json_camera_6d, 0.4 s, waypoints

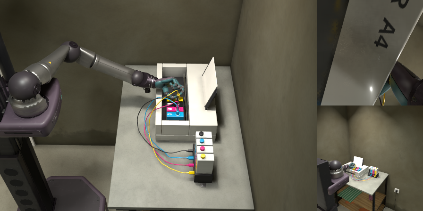R 105 -43 1814, 58 71 -39, 81 -55 21, 1, tips 19 35 106, 19 56 107, 6 45 62, -10 44 56, -22 42 51. Base. Camera 1448, 0 -69 -73
{"arm": {"position": [0.105, -0.043, 1.814], "rotation": [0.064, 0.440, 0.896, 0.811, -0.546, 0.210], "gripper": 0.001, "thumb": [0.019, 0.035, 0.106], "index": [0.019, 0.056, 0.107], "middle": [0.006, 0.045, 0.062], "ring": [-0.010, 0.044, 0.056], "little": [-0.022, 0.042, 0.051]}, "base": [0.000, 0.000, 0.000]}

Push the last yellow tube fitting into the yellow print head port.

{"arm": {"position": [0.103, -0.048, 1.815], "rotation": [0.066, 0.441, 0.895, 0.811, -0.547, 0.209], "gripper": 0.000, "thumb": [0.021, 0.045, 0.101], "index": [0.021, 0.045, 0.101], "middle": [0.006, 0.045, 0.061], "ring": [-0.011, 0.043, 0.055], "little": [-0.022, 0.042, 0.050]}, "base": [0.000, 0.000, 0.000]}
